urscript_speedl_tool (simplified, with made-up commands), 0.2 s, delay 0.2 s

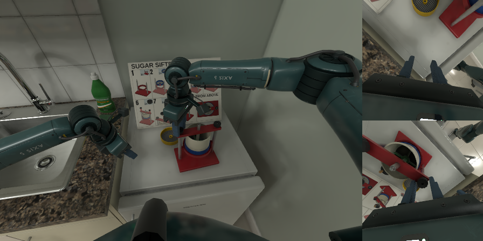R -5 385 369, 0 100 1, -47 1 -88, 34. L -184 454 327, 25 94 24, 70 0 -72, 42. Base. Head -8 43. Camera 1428, 0 68 73, 100 0 0

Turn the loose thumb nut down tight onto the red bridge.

right: speedl(in_tool([0.000, 0.000, 0.000, -0.02, -0.03, 1.49]), a=5)
right: rq_move(209)
left: speedl(in_tool([0.000, 0.000, 0.000, 0.00, 0.00, 0.00]), a=5)
left: rq_move(157)
set_base([0.000, 0.000, 0.00])
set_head([0.00, 0.00])
